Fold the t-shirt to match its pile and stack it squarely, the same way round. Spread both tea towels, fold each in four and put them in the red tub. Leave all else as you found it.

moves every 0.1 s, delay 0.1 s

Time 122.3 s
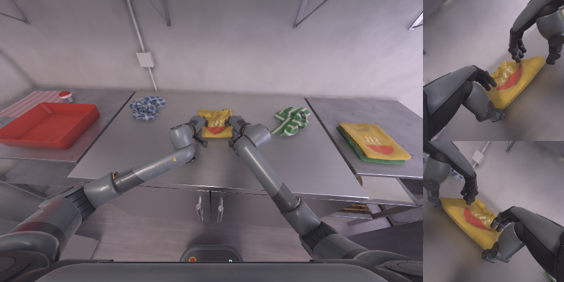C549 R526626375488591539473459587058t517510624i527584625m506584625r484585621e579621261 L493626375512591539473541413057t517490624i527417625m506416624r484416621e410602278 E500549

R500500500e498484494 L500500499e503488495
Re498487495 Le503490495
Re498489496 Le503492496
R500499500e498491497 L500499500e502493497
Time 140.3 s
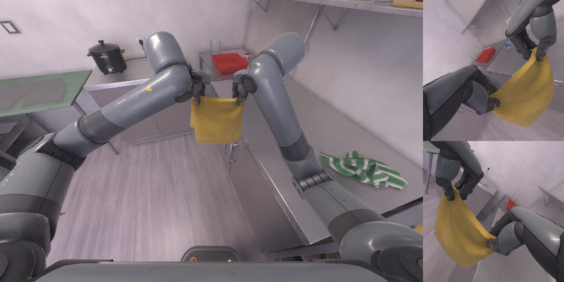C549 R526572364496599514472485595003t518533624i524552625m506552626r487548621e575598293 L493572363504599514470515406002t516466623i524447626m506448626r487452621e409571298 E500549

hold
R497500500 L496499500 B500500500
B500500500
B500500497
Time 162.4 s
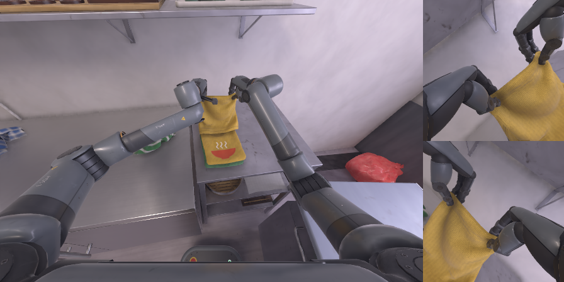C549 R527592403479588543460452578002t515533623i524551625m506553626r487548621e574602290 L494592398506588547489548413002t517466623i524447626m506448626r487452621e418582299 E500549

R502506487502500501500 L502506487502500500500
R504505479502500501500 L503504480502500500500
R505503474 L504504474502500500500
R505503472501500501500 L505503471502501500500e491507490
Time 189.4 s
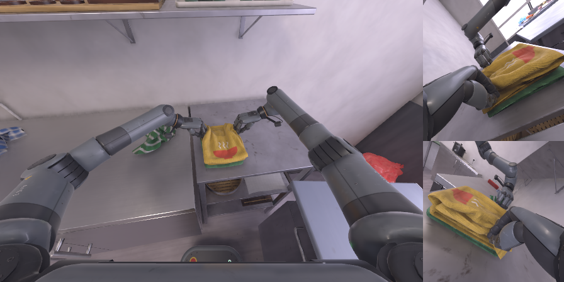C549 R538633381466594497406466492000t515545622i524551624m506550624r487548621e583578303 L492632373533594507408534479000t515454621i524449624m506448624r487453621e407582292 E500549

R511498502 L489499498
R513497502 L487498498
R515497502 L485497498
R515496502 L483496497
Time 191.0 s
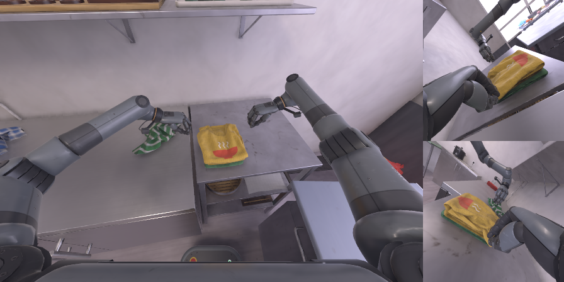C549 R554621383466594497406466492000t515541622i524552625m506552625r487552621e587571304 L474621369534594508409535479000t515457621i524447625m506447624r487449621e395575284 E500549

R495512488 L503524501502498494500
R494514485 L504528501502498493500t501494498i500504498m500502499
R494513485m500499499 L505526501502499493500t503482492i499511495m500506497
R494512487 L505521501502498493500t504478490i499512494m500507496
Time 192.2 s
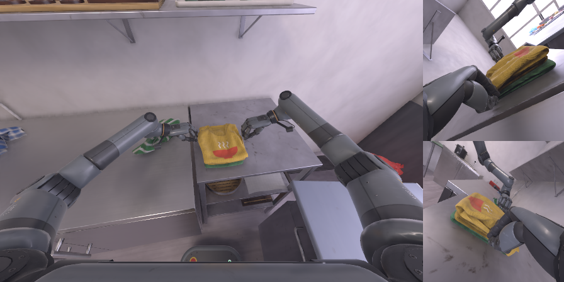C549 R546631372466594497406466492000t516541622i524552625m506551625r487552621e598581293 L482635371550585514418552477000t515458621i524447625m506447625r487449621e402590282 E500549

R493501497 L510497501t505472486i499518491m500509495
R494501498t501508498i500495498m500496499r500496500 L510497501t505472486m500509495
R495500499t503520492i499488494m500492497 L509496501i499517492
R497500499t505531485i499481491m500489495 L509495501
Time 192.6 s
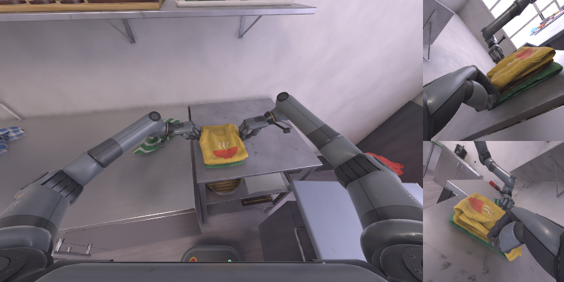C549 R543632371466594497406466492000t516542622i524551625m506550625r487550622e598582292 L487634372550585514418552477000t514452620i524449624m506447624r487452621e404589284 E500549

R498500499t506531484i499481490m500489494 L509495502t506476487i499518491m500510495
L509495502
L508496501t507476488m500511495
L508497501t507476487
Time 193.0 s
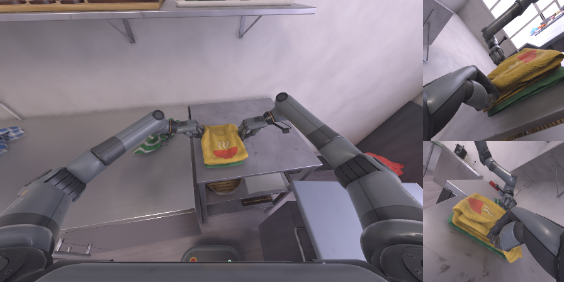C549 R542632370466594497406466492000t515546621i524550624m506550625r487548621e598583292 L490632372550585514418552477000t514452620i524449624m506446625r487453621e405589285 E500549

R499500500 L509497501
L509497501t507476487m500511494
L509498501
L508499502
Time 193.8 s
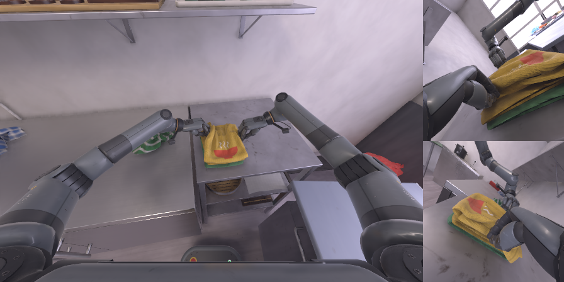C549 R542632370466594497406466492000t515546621i524550624m506550625r487548621e598583292 L498631373550585514418552477000t514451620i524449624m506446625r487453621e408588288 E500549

R503499500 L495499499
R505498500 L490498498e493496497
R506497500 L488496497
R507495501 L485495497
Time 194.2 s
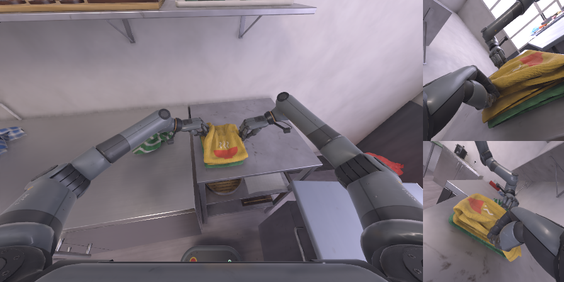C549 R544632370466594497406466492000t515546621i524550624m506550625r487548621e598582292 L496630373550585514418552477000t514451620i524449624m506446625r487453621e407588288 E500549

R508494501 L483494497500499501500
R509492501 L481491496499497504500
R510489499 L480488495497495507500
R512486498t506524488i499484492m500492494r500504500 L479486493497495509500
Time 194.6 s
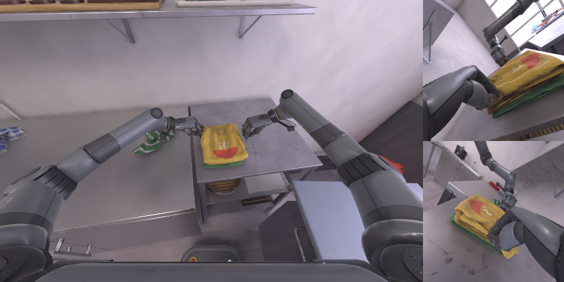C549 R547629371466594497406466492000t515546621i524550624m506550625r487548621e599581292 L489627372548587515417550475000t514451620i524449624m506446625r487453621e402585285 E500549

R512484497t504518491i499488494m500494496 L479484492497495509500
R511483496t503512494i499491496m500496497 L480483491497495508500e481472492
R511483496t502506497i500495498m500498499 L480484491497495507500e483473492
R510484496t501497500i500499500m500499500 L482486492497496506500t506478489i499517492m500510495r500496500
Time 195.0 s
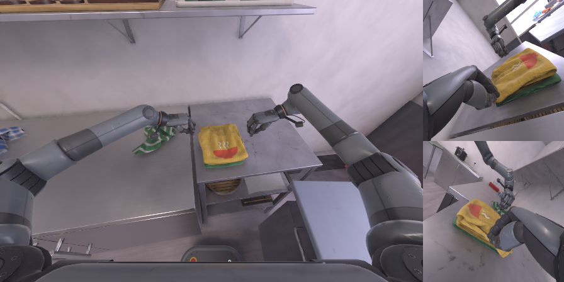C549 R552623370466594497406466492000t515546621i524552625m506552625r487551621e603579290 L479621368534593514414537466000t514451620i524449624m506446625r487453621e393574282 E500549

R508487497t500497500i500500501m500500501 L486489494498497505500t504486493i499512495m500507497
R505492498t500498500m500501500 L492493497t503493496i499507497m500505498
Rm500500499 Lt502501499i500503499m500502499
Ri500499499m500500499 L500500500t501505501i500501500m500501500
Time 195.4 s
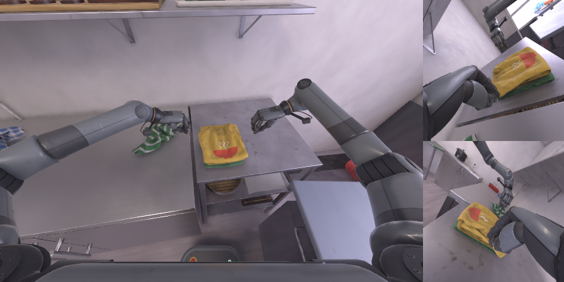C549 R555617368466594497406466492000t515542622i524553626m506552625r487552621e606577289 L473617366527595513413530461000t514453620i524448625m506446625r487449621e389567279 E500549

Ri500499499 Lt501504501i500500501
Re501495501 L500499500
R500496500i500499500m500499500e500492501 L500495500t501502500e500494500
R500488500t500501500e500488500 L500489500i500501499e500488500
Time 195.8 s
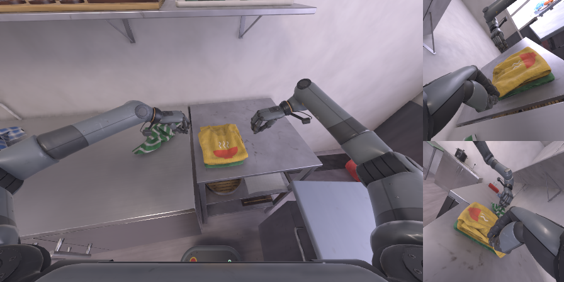C549 R555617368466594497406466492000t515542621i524552625m506552625r487552621e606576289 L473617366527595512413530461000t515457621i524447626m506446626r487449621e389567279 E500549

R500481499e500483500 L500481500e500482500
R500475499i500498499e501478500 L500475499e499477500
R500474500e501477500 L500474499m500501499e499477500
R500478500m500499499e500480500 L500478499i500501500e500480500
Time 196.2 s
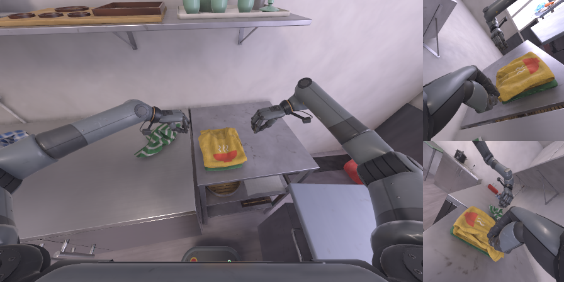C549 R555616368466594497406466492000t515542622i524552625m506552625r487552621e606577289 L473615366527595513413530461000t515458621i524447625m506446626r487449621e388567279 E500549

R500479500e500480500 L500479500e500480500
R500481500t501502500e500480500 L500481500t501500501e500480500
R500480500m500498500e500480500 L500481500t501499501e500481500
R500481500e499481500 L500481500e501481500
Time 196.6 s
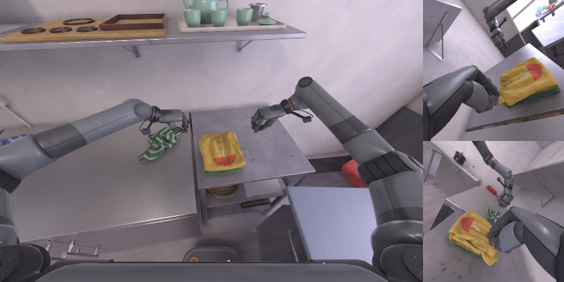C549 R555615368466594497406466492000t515542622i524552625m506552625r487552621e606575289 L473615366527595512413530461000t515458621i524447625m506447625r487449621e388566279 E500549

R500482500e499480500 L500482500m500501500e501480501
R500487499m500498499e499482500 L500487500i500502499e501483501
Lm500502499
L500499500
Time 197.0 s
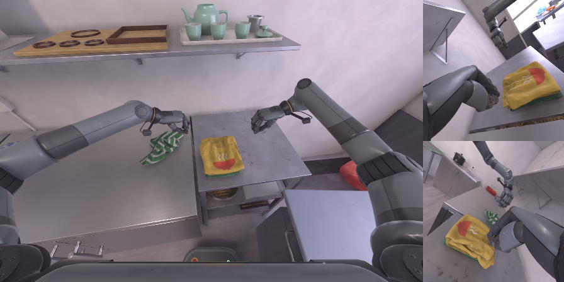C549 R555617368466594497406466492000t515542622i524552625m506551625r487552621e606577289 L473617366527595512413530461000t515457622i524447625m506447625r487449621e389567279 E500549

hold
hold
hold
hold
R500499500 B499500506
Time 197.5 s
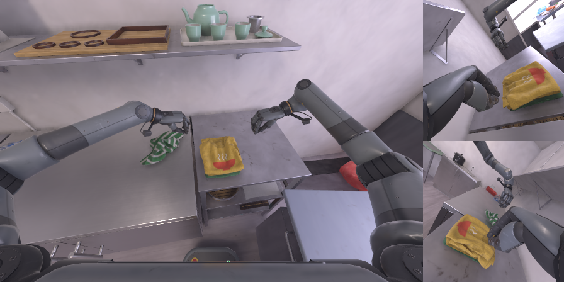C549 R555617368466594497406466492000t515542622i524552625m506551625r487552621e606576288 L473617366527595512413530461000t515457622i524447625m506447625r487449621e389567279 E500549

B497500517
B495500531
R497499499 L497500499500499500500 B494500542
B492500552
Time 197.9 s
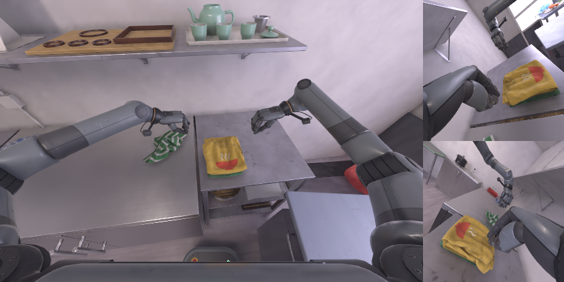C549 R555617368466594497406466492000t515542622i524552625m506551625r487552621e605576288 L473617366527596512413530461000t515457622i524447625m506447625r487449621e388567278 E500549

R497499500 B491499560
B490499568
Ri500497499 L500499498 B489499572
B488499576
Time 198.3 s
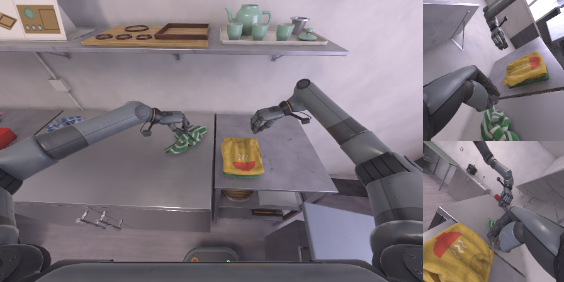C549 R555617369466594497406466492000t515542622i524552625m506551625r487552621e606576289 L473617366527596513413530460000t515457622i524447625m506447625r487449621e388567278 E500549

R499499499 L499499499 B488499577
B488499577
B488499575
B489499570
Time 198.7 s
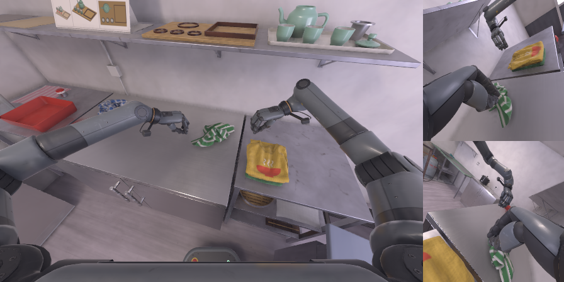C549 R555617369466594497406466492000t515542622i524552625m506551625r487552621e606576289 L472617366527595513413530460000t515457622i524447625m506447625r487449621e388567278 E500549

B490499565
B491499557
Lt501499500 B492499547
L502500500 B494500536
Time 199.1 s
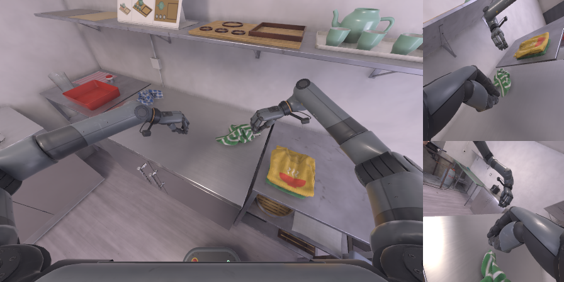C549 R555617369466594497406466492000t515542622i524552625m506551625r487552621e604576291 L472617366527595513413530460000t515457622i524447625m506447625r487449621e387567276 E500549

R502500499 B496500525
R503500500 B498500514
R503500500 L503500501 B499500506
B500500509
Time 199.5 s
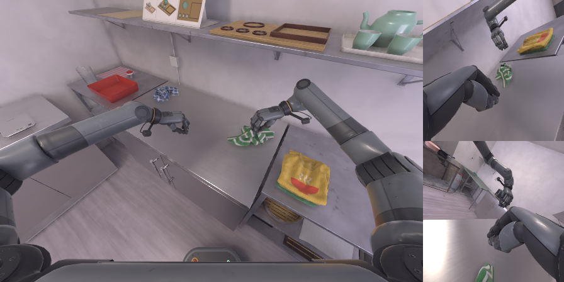C549 R555617369466594497406466492000t515542622i524552625m506551625r487552621e606576289 L473617366527595513413530460000t515457622i524447625m506447625r487449621e389567279 E500549

R501501500 B500500519
R499500500 L498500499 B500500533
L496500499 B500500544
R496499500 B500500553
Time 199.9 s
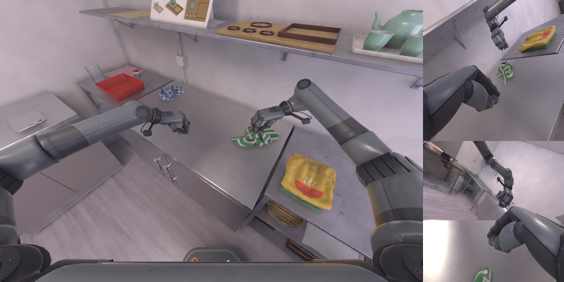C549 R555617368466594497406465492000t515542622i524552625m506551625r487552621e605576289 L473617366527596513413529460000t515457622i524447625m506447625r487449621e388567278 E500549

B500500560
R499500500 L499500500 B500500566
B500500572
B500500576
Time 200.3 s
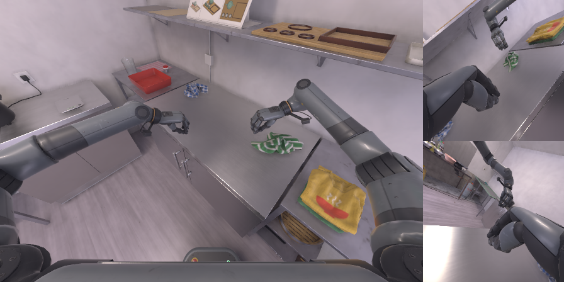C549 R555617369466594497406466492000t515542622i524552625m506551625r487552621e606576289 L472617366527596513413530460000t515457622i524447625m506447625r487449621e388567278 E500549

Ri500498500 L499499499 B500500579
B500500580
B500500579
B501500576
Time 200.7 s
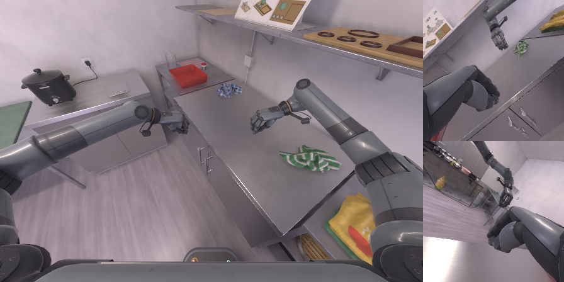C549 R555617369466594497406466492000t516542622i524552626m506551625r487552621e606576289 L472617365527596512413530460000t515457622i524447625m506447625r487449621e388567278 E500549

Ri500498499 B501500572
B500500566
L501500500 B499500559
B500500551
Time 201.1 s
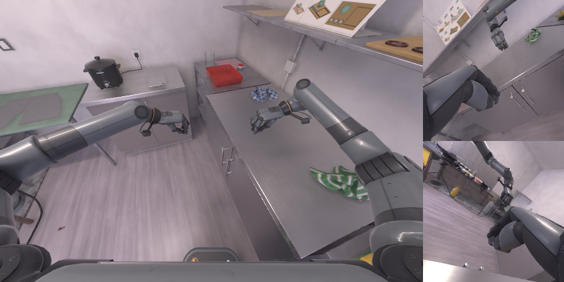C549 R555617369466594497406466492000t515542622i524552625m506551625r487552621e606576289 L472617365527595512413530460000t515457622i524447625m506447625r487449621e388567278 E500549

B500500542
B500500531
R502500500 L502500500 B500500521
R503500499 B500500510
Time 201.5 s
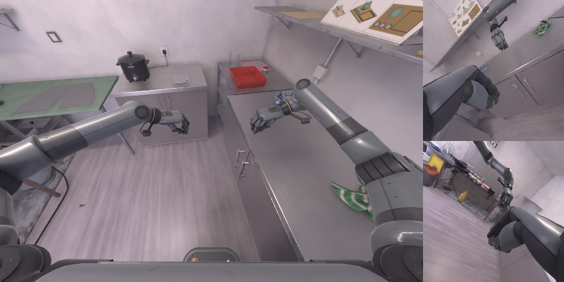C549 R555617369466594497406466492000t515542622i524552625m506551625r487552621e605576290 L473617366527595513413530460000t515457622i524447625m506447625r487449621e388567277 E500549

R503500499 L503500500 B503500502
B510500499
B520500499
B529500500
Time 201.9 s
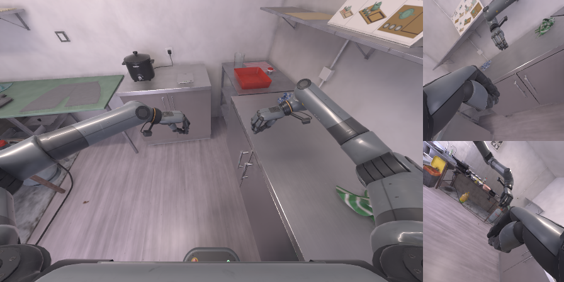C548 R555617369466594498406466492000t515542622i524552625m506551625r487552621e606576290 L473617366527595513413530460000t515457622i524447625m506447625r487449621e388567280 E500549

B537500500
L499502504 B544500501
B551500501
B556500501
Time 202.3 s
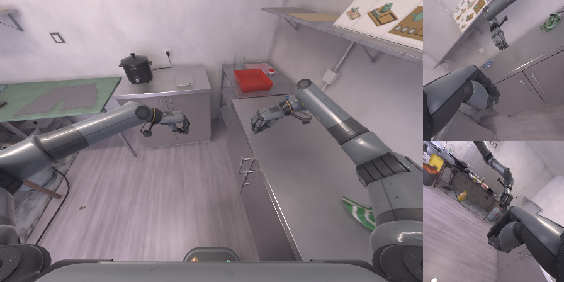C549 R555617369466594497406466492000t515542622i524552625m506551625r487552621e606576289 L473617366527595513413530460000t515457622i524447625m506447625r487449621e389567279 E500549

Ri500497499 B560500501
B561500501
B562500501
B562500500
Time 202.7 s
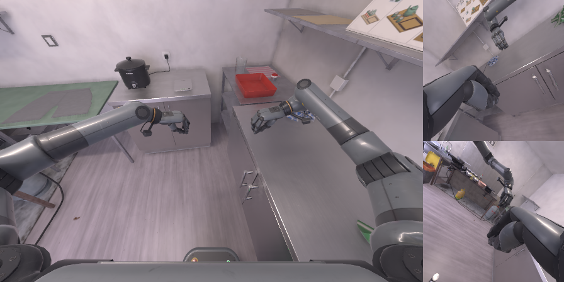C549 R555617368466594497406466492000t515542622i524552625m506551625r487552621e606576289 L473617366527596513413530460000t515457622i524447625m506447625r487449621e388567278 E500549

B559500500
B555500500
B551500500
B544500500
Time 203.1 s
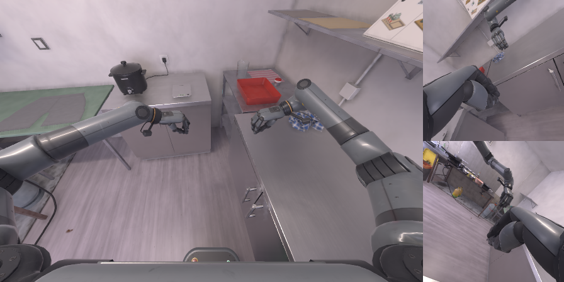C549 R555617368466594497406466492000t515542622i524552625m506551625r487552621e606576288 L473617365527596512413530460000t515457622i524447625m506447625r487449621e388567278 E500549

B538500500
B529500500
B521500500
B511500500
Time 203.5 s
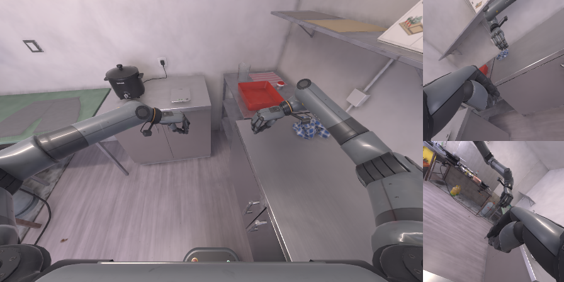C549 R555618368466594497406466492000t515542622i524552625m506551625r487552621e606576288 L473617365527596512413530460000t515457622i524447625m506447625r487449621e389567277 E500549

B503500499
B500500494
B500500486
B500500477
